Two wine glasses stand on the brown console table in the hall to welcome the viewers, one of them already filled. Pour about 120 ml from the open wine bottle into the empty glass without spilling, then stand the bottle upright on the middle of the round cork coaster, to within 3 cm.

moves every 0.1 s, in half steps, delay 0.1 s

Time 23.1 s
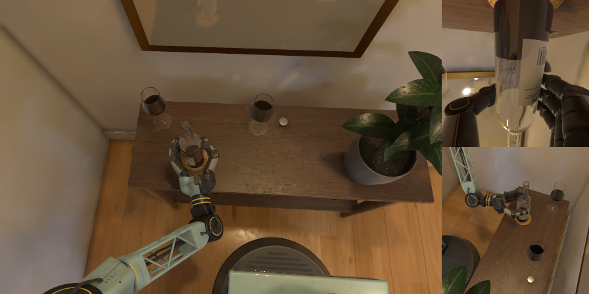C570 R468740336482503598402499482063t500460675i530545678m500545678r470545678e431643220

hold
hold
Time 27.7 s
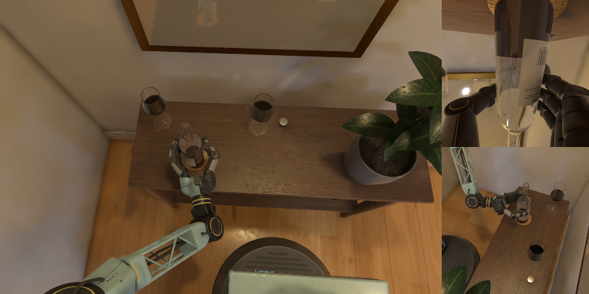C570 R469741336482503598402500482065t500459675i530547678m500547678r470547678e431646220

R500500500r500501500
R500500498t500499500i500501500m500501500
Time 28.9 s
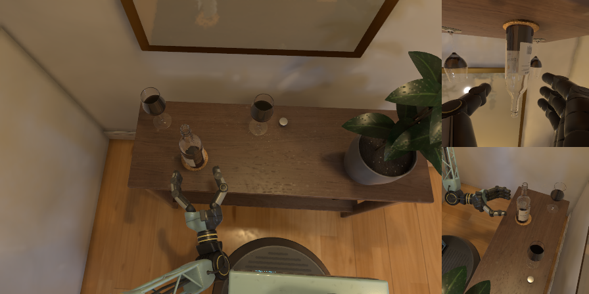C570 R474739308482504598402500482099t500438676i530561678m500561678r470561678e431640207

R503498486
hold
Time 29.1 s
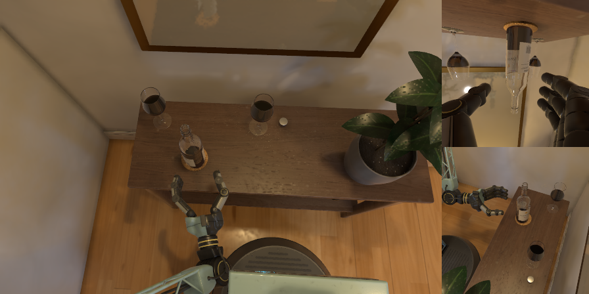C570 R474739305482504598402500482099t500438676i530560678m500560678r470561678e432639206

R500500500
hold
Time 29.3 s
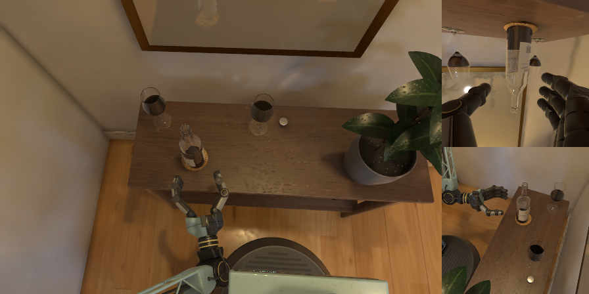C570 R474739305482503598402500482099t500438676i530560678m500560678r470561678e432639206

hold
hold
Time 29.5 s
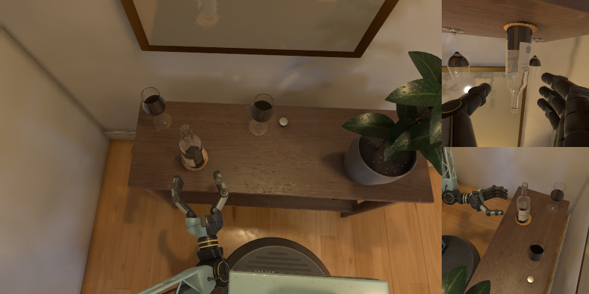C570 R474739305482503598402500482099t500438676i530560678m500560678r470561678e432639206

hold
hold
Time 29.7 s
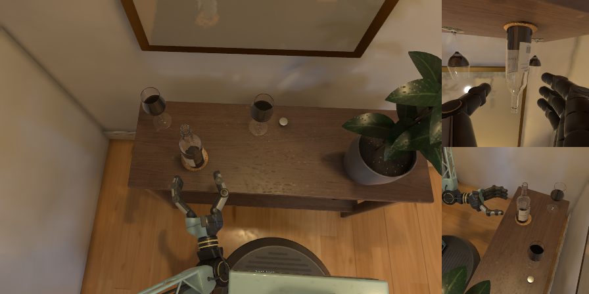C570 R474739305482503598402500482099t500438676i530560678m500560678r470561678e432639206

hold
hold
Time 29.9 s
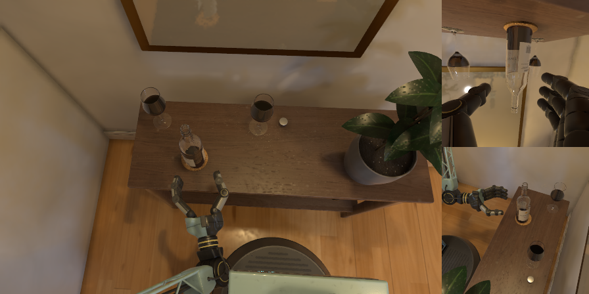C570 R474739305482503598402500482099t500438676i530560678m500560678r470561678e432639206

hold
hold
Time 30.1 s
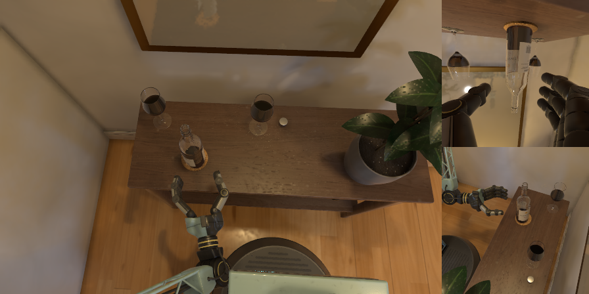C570 R474739305482503598402500482099t500438676i530560678m500560678r470561678e432639206

hold
hold
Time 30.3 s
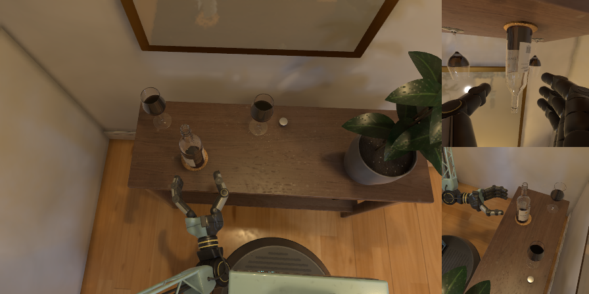C570 R474739305482503598402500482099t500438676i530560678m500560678r470561678e432639206

hold
hold
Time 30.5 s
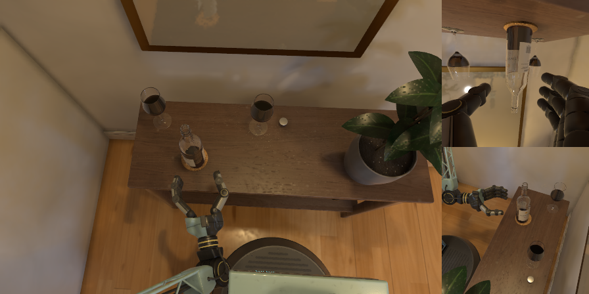C570 R474739305482503598402500482099t500438676i530560678m500560678r470561678e432639206

hold
hold
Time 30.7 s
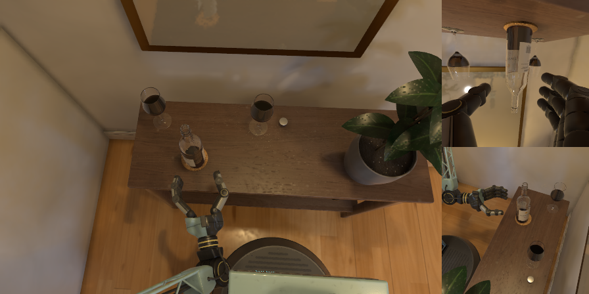C570 R474739305482503598402500482099t500438676i530560678m500560678r470561678e432639206

done
